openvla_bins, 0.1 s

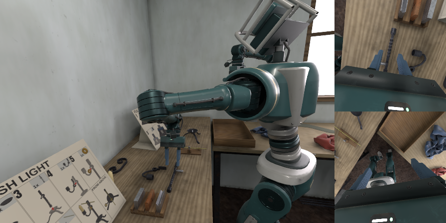R 429 -157 980, 7 97 25, 77 -21 60, 110. L 24 236 730, -2 100 -10, -97 0 26, 40. Base. Camera 498, -7 -97 -25

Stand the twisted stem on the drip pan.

128 128 128 128 128 128 255 128 130 128 128 128 128 93 128 128 128
